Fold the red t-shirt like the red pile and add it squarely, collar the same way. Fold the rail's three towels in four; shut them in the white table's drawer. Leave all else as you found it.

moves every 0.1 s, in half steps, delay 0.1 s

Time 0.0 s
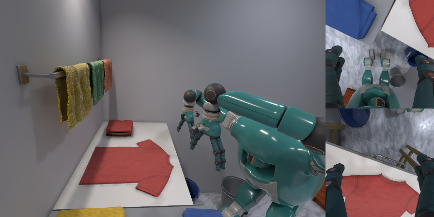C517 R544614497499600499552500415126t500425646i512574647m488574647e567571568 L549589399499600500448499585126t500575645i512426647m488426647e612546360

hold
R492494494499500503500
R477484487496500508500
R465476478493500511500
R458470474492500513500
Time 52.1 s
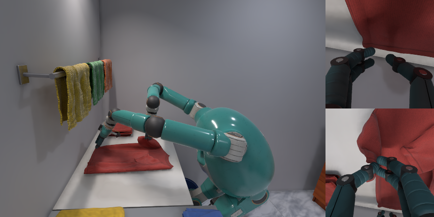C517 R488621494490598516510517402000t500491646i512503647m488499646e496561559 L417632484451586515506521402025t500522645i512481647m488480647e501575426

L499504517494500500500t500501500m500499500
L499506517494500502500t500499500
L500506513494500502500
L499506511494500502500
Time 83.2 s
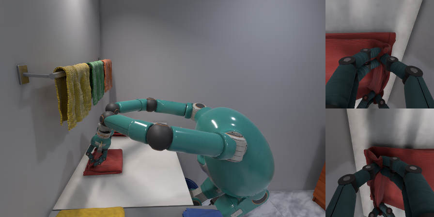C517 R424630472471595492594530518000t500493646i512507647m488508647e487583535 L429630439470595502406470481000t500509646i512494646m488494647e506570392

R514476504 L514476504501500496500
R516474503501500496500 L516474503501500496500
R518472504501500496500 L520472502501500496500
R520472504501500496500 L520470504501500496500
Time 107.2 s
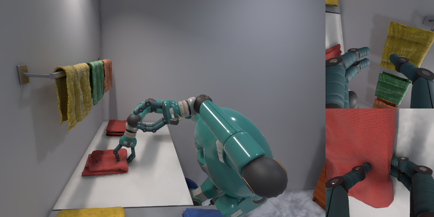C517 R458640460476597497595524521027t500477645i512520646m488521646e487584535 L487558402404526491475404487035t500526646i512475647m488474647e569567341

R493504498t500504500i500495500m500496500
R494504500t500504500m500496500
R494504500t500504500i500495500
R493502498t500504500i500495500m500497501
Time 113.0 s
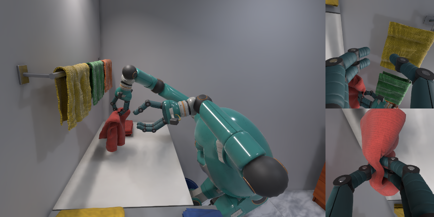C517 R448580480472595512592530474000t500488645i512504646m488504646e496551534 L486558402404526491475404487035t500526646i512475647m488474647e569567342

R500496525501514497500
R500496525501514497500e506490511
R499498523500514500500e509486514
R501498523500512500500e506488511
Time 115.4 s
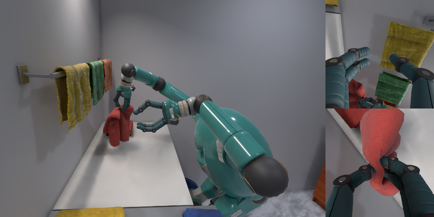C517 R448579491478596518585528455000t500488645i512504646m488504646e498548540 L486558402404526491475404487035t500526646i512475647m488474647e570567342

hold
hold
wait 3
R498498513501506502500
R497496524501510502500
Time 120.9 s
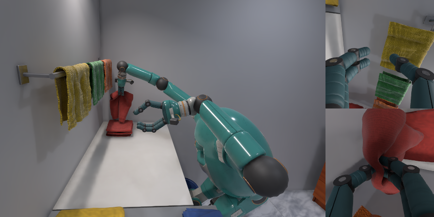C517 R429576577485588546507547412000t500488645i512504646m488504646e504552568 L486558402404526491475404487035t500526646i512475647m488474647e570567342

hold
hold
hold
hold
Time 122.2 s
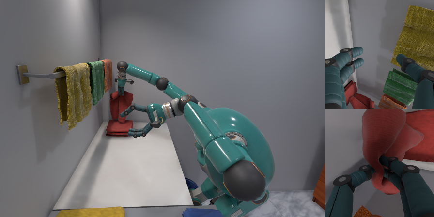C517 R429576576485588546507547412000t500488645i512504646m488504646e504552568 L474567409408540507460409488059t500539646i512462647m488463647e558571343

L449542542506522479500
L452542547508522479500
L457544554509522476500e439524526
L463544559515514474500e440518530
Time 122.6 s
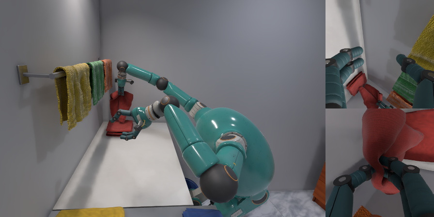C517 R429576576485588546507547412000t500488645i512504646m488504646e504552568 L463576420419553523444418491060t500539646i512462647m488463647e545578346

L468542563521508474500e440522535
L473542566523504475500
L480544566523504473500
L485538564521504474500
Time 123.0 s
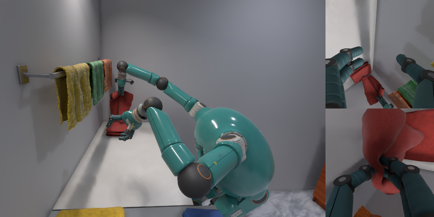C517 R429576577485588546507547412000t500488645i512504646m488504646e504552568 L456586434432563537428433484060t500539646i512462647m488463647e531583354

L492536564522502476500
L497532560520502479500
L500530557517504482500
L502526552515502482500
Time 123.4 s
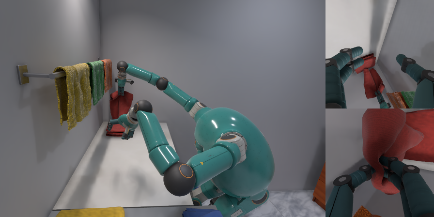C517 R429576577485588546507547412000t500488645i512504646m488504646e504552568 L455594448445568549417450476060t500539646i512462647m488463647e522588362

L506524549514502485500
L507522546514502485500
L507520542513502487500
L506510523506502494500
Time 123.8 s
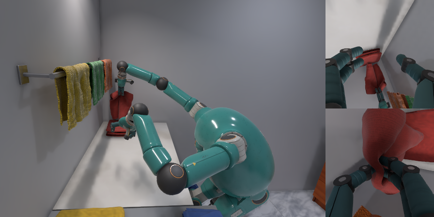C517 R429576577485588546507547412000t500488645i512504646m488504646e504552568 L456600459454568557411463473060t500539646i512462647m488463647e517593367

L503502508
hold
hold
R511500494496500501500 L500500487t500496500i500504500m500504500
R523498488494498502500 L498500475497500499500t500495500i500505500m500505500
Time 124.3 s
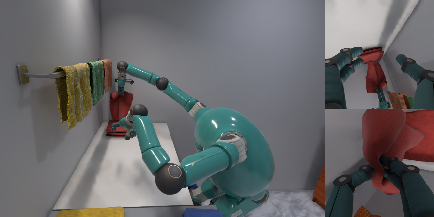C517 R429576576485588546507547412000t500488645i512504646m488504646e504552568 L457600461456568559410465473060t500539646i512462647m488463647e516594369

R529496486492498503500 L501500470t500495500i500505500m500505500
R527498487492500503500 L500502468496500499500t500499500i500501500m500501500
R527500487492500503500 L499502465496500499500t500493499i500505499m500505499
R529500486492500503500 L498502463496498499500t500497500i500503500m500502500
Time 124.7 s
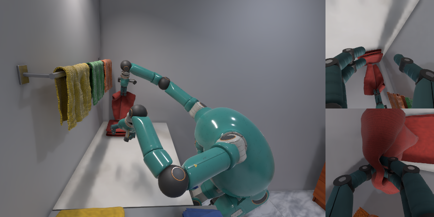C517 R435575574483590541508543410000t500488645i512504646m488504646e508552575 L457601455456569557410465474051t500535646i512466647m488467647e519594366

R528498484492500501500 L499502458496498499500t500494499i500505499m500505499
R528498484492498501500 L498502456495500497500t500501500i500500501m500500501
R530500484492498503500 L499502452493500498500i500499500m500499500
R532500483492500503500 L498502450493500498500e522486478
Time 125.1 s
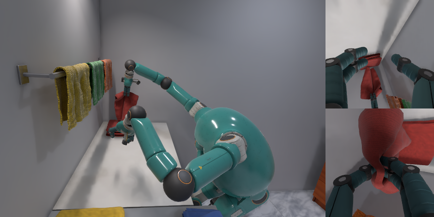C517 R441575570482592536508538408000t500488645i512504646m488504646e512553580 L456601446457572555410465474042t500530645i512470646m488471646e522593361

R532498481491500503500 L499500448493500498500
R532498481491500503500 L499500446494498500500
R534500480490498501500 L499502446494498500500
R535500480490498501500 L499504446493500498500
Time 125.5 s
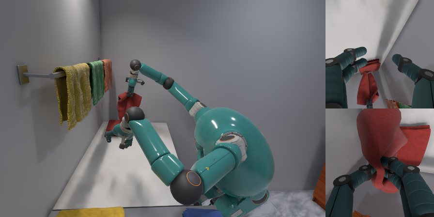C517 R448575566479593530508532406000t500488645i512504646m488504646e516554585 L456601434457575551410464476046t500532645i512469646m488469646e528591356

R535500480491500503500 L497502446493500498500
R537500479490500501500 L498502448495500497500
R541502478491498499500e523498518 L499502452495498497500
R543504477491498499500 L500502456493498498500
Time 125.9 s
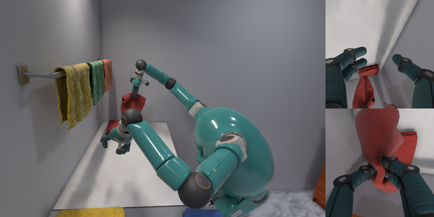C517 R456575561477595523508525404000t500488645i512504646m488504646e521555590 L456602422458577547409464477046t500532645i512469646m488469646e533590352

R544506475491500499500 L499502458
R547508476491500499500 L498502461496500499500
R546510474491500499500 L499502465496500499500
R546512474489500499500 L500500468496500499500
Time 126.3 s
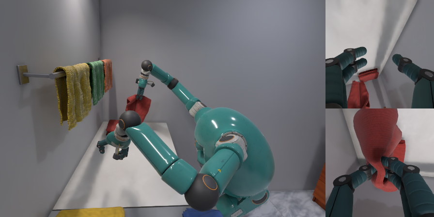C517 R466577556477596517509519402000t500488645i512504646m488504646e525555594 L456603413458579544409464478046t500532645i512469646m488469646e536588350

R546516472489498499500 L499500471496500499500
R545518470491498497500 L498502475
R540518468491500497500 L499502485
R533520466491500499500
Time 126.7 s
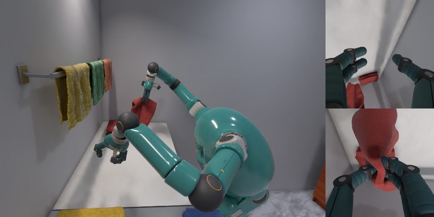C517 R476580550478597509510512401000t500488645i512504646m488504646e529557597 L456603407458581542409464479046t500532645i512469646m488469646e538588349

R523524463495500497500
R515530461501500496500
R507538458504500494500 L500500500
R504544454506502494500e470488472
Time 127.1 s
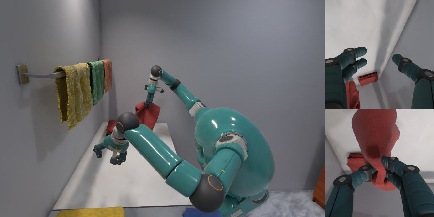C517 R482585542479598506510509401000t500489645i512504647m488504646e528557597 L456603406458581542409464479046t500532645i512469646m488469646e539588348

R501544453506502494500e469486470
R501542451506500494500
R501542451509500495500
R503540453509502497500
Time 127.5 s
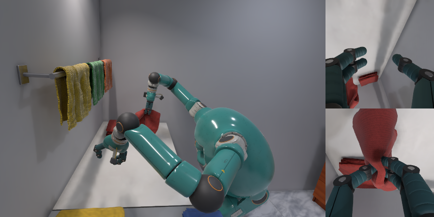C517 R483595531484598512510513401000t500488645i512504647m488504646e521555591 L456603406458581542409464479046t500532645i512469646m488469646e539588348

R505538450509502497500
R505536450511500496500
R505536450512500498500
R505534450510502499500
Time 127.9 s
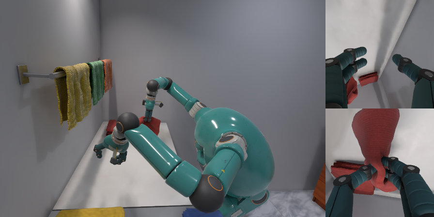C517 R484604520487597520510522403000t500488645i512504646m488504646e511554580 L456603406458581542409464479046t500532645i512469646m488469646e539588348

R505534452509502497500e465492440
R505532452509500497500
R505530452509500497500
R503532453509502497500
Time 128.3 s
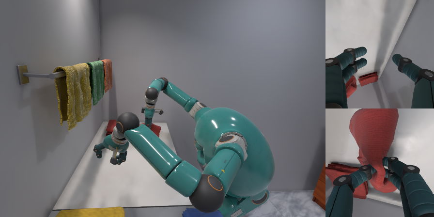C517 R485611510489595528510529405000t500488645i512504646m488504646e503553567 L456603406458581542409464479046t500532645i512469646m488469646e539588348

R504530454509502497500
R504530454510500499500
R504528454508500499500
R505526456508500497500
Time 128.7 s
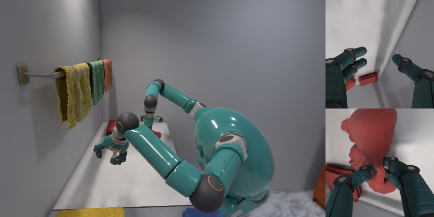C517 R486618499492593536510537407000t500488645i512504646m488504646e497554552 L456603406458581542409464479046t500532645i512469646m488469646e539588348

R505526458508500497500e488506439
R505526458508502499500
R503522459508502499500
R504520461508500497500
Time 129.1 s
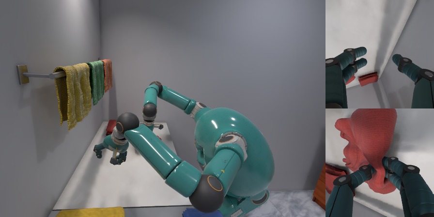C517 R487624490493590542510542410000t500488645i512504646m488504646e494556539 L456603406458581542409464479046t500532645i512469646m488469646e539588348

R505518463506500498500
R505518463504500499500
R505518463
R503516465503500501500
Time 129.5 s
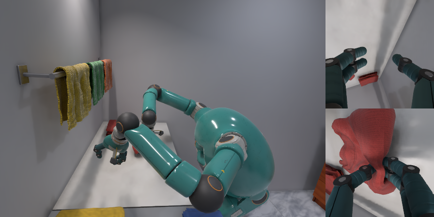C517 R488628482495588546510547412000t500488645i512504646m488504646e492560527 L456603406458581542409464479046t500532645i512469646m488469646e539588348

R504514467
R504514467
R502512468500500500500
R502512468502500499500e506506462
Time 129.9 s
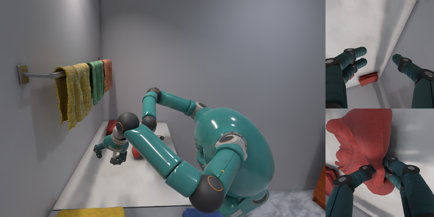C517 R489632474494588548510548413000t500488645i512504646m488504646e493563519 L456603406458581542409464479046t500532645i512469646m488469646e539588348

R504510469e512494460
R504510469501500502500e517484461
R503510472501500502500e513494464
R503510472e508506468
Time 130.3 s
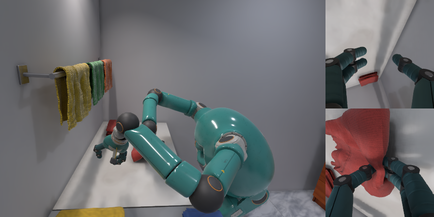C517 R490634467494587549510549413000t500488645i512504646m488504646e495562510 L456603406458581542409464479046t500532645i512469646m488469646e539588348

R503510472502500499500
R502508474
R501506485
R500502494
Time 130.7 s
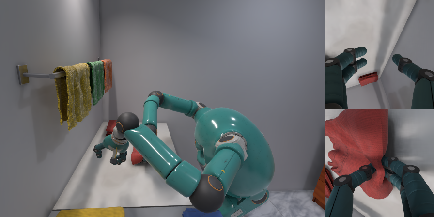C517 R490636461494587550510550414000t500488645i512504646m488504646e497564503 L456603406458581542409464479046t500532645i512469646m488469646e539588348

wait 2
Rt500526485m500480488
R500498500t500516491i500489493m500491493
Rt500496499i500510499m500511499
Rt500481501i500521500m500525501
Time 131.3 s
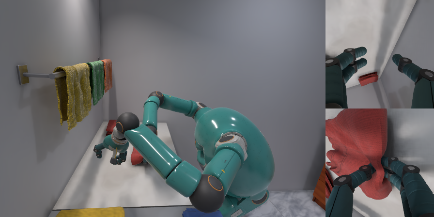C517 R490636460494587550510550414000t500488645i512505646m488504646e497565503 L456603406458581542409464479046t500532645i512469646m488469646e539588348

Rt500478502i500525501m500525501
Rt500482502i500521501m500520501
Rt500493500i500510500m500508500
hold
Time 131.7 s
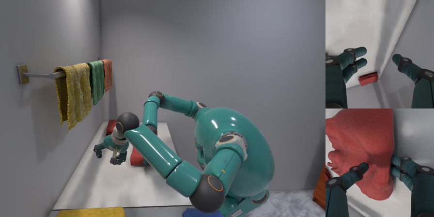C517 R491636460494587550510550414042t500469646i512528647m488529647e497565503 L456603406458581542409464479046t500532645i512469646m488469646e539588348

hold
Rt500501500
R499500498
hold
R501500497
hold
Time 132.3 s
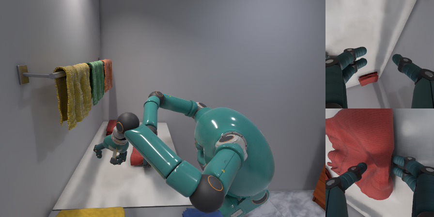C517 R490636460494587550510550414046t500468645i512531647m488531647e497565503 L456603406458581542409464479046t500532645i512469646m488469646e539588348

R499498498
R499498498
hold
R501500497
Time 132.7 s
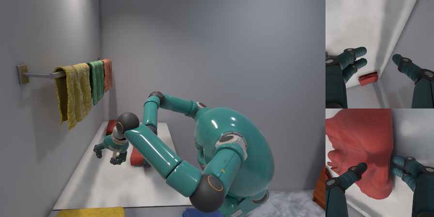C517 R491636460494587550510550414046t500468646i512531647m488531647e497565502 L456603406458581542409464479046t500532645i512469646m488469646e539588348

hold
R499498498
R499496498
R503486497497500499500
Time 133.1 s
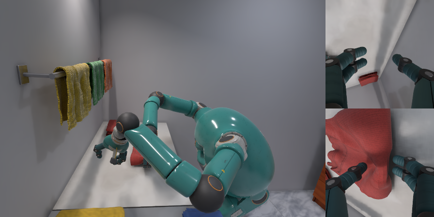C517 R491636459494587550510550414046t500468646i512531647m488531647e497565502 L456603406458581542409464479046t500532645i512469646m488469646e539588348

R504476494494500500500
R504468492489500499500
R504464492489500499500
R504460494489500497500
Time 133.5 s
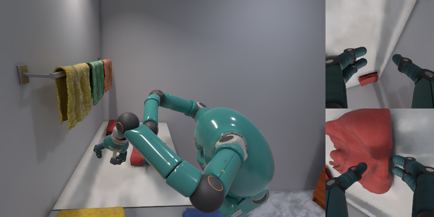C517 R491631458495589545510546412046t500468646i512531647m488531647e497562504 L456603406458581542409464479046t500532645i512469646m488469646e539588348

R503458497487500498500e504470524
R503456501486500496500
R504454505488502496500
R506454513487502494500
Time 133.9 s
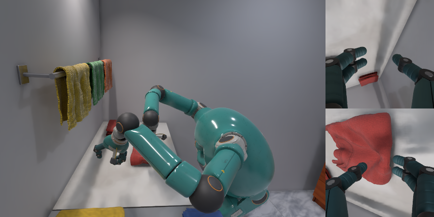C517 R492622457496593536511537408046t500468646i512531647m488531647e498556509 L456603406458581542409464479046t500532645i512469646m488469646e539588348

R511452520487500494500
R513454527487500494500
R514458531487502494500
R515462533489502493500e504478556
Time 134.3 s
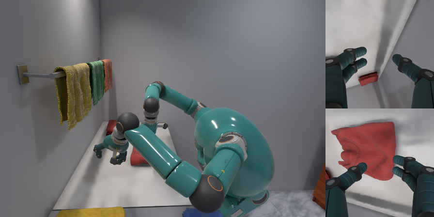C517 R494612461500596527512527404046t500468646i512531647m488531647e497552519 L456603406458581542409464479046t500532645i512469646m488469646e539588348

R516466535490502495500
R516472535492502496500
R513476534492500496500
R511478532492500496500
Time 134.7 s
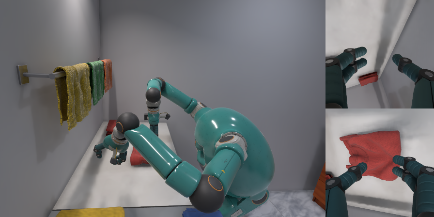C517 R498604468504598519511519402046t500468646i512531647m488531647e498548531 L456603406458581542409464479046t500532645i512469646m488469646e539588348

R510482530494500496500
R508490518497500497500
hold
hold
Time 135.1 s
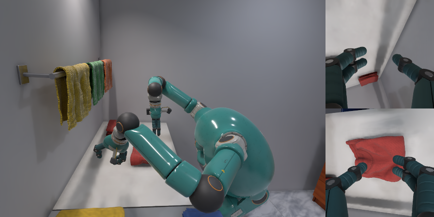C517 R500600474507599515512514402046t500468646i512531647m488531647e499547540 L456603406458581542409464479046t500532645i512469646m488469646e539588348

hold
R499502498t500498500i500502500m500502500 L501500504496506501500t500502500i500498500m500498500
R501506497 L503500508494512502500
R503510495501500502500t500498500 L501500510494516500500
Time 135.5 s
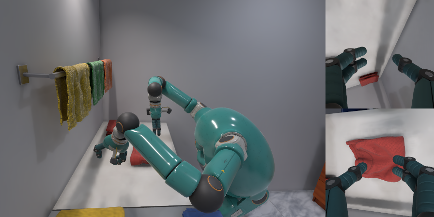C517 R500600474507599515512514402046t500468646i512531647m488531647e499547540 L456603406459581542409463481047t500532645i512469646m488468646e538588349

R504510494 L504502511492518501500
R504510494503500501500 L504502513492518503500
R505510496503500501500 L505502515492518503500
R504510494501500502500 L506504517492520503500
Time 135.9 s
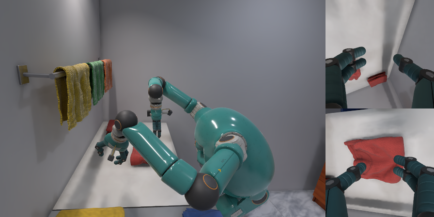C517 R501603473506599516512515402049t500466645i512533646m488533647e498548538 L457603409463583542408462495049t500533645i512467646m488467646e536588350

R503512495501500502500 L506504519492522503500
R504512494501500504500 L507504521491524503500
R504512492 L508506523491526503500
R506514492501500502500 L509506527491528503500
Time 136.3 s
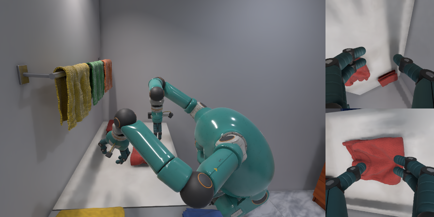C517 R502605472504598517512516402049t500466645i512533646m488533647e498548537 L458604413468585542409460513049t500533645i512467646m488467646e533589352

R506516492503498501500 L509508527489528504500
R506516494503498503500e502496487 L510510530489528504500
R506516492501500504500 L511510532489530504500
R506516492501500504500 L512510536489532504500
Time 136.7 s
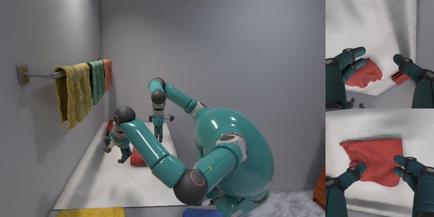C517 R503608470502598518512518402049t500466645i512533646m488533647e498548534 L460606419475588541415460535049t500533645i512467646m488467646e528589356

R506516492 L512512536489532504500
R506516492501500502500 L513514538486532502500
R506518492501500504500 L513512538487532504500
R506518492 L513512538489532504500
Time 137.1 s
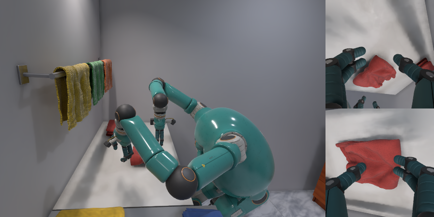C517 R504612468500598519512519403049t500466645i512533646m488533647e497549531 L463609427483591538428462558049t500533645i512467646m488467646e523590361

R508516491503500503500 L515514539491530503500
R506516492 L516516541491530503500
R506516492501498504500 L515516539491530503500
R504514494 L513518540492528503500
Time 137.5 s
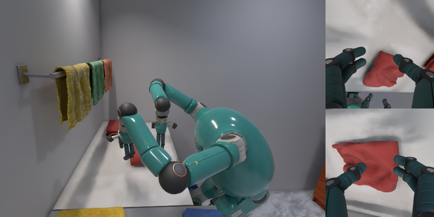C517 R506616466498598521511521403049t500466645i512533646m488533647e497550527 L466612436488593534445466576049t500533645i512467646m488467646e518590366

R504512494501500502500 L513518540492526503500
R504512492501500502500 L513520540492524503500
R506512492501500502500 L514520537495524504500
R504512494503500501500 L514518535495522504500
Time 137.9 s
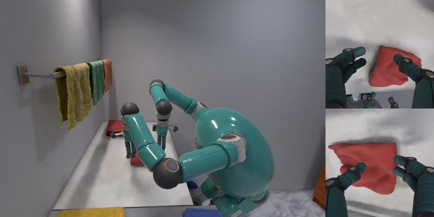C517 R507619465495598522511522403049t500466645i512533646m488533647e497551525 L469616445493595529463470588049t500533645i512467646m488467646e513592372

R505510496503500501500 L511518534494520502500
R503510497501500502500 L511516532494518502500
R503510495501500502500 L512516530496518501500
R503508495501500502500e503496491 L511516528496518501500
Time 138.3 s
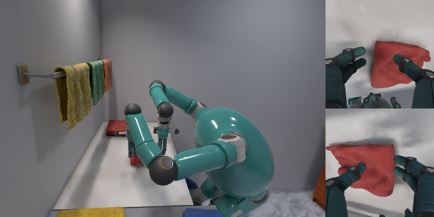C517 R508621464494597523511523403049t500466645i512533646m488533647e497552523 L472620452495596526478473594049t500533645i512467646m488467646e510593378

R503508495501500502500 L509514527496516501500
L506508517
hold
L500500500500500500500
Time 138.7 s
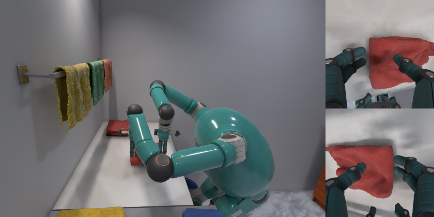C517 R508623463493597523511524404049t500466645i512533646m488533647e497551521 L474623458497597524489476596049t500533645i512467646m488467646e508594382

hold
L500500500
R500506500 L500506500
R500514500 L500514500
R500518500 L501520502
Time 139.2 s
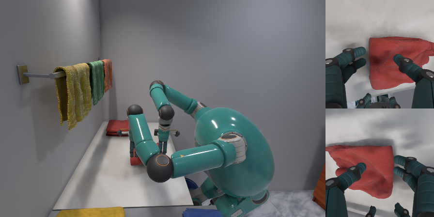C517 R508624463493597523511524403049t500466645i512533646m488533647e497552521 L474624458497597524489476596049t500533645i512467646m488467646e508594382

R498520501 L501520502
R498524501 L501522502499500498500
R500526500 L501526502
R500528500 L501528502
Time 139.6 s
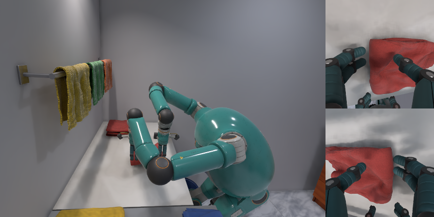C517 R508629463493597523511524404049t500466645i512533646m488533647e496554520 L474628458498597524488476596049t500533645i512467646m488467646e508597382

R498530501 L503530501502502499500
R498528501 L501528504501502497500
R500528500e498508494 L501528502
R500524500 L501524502
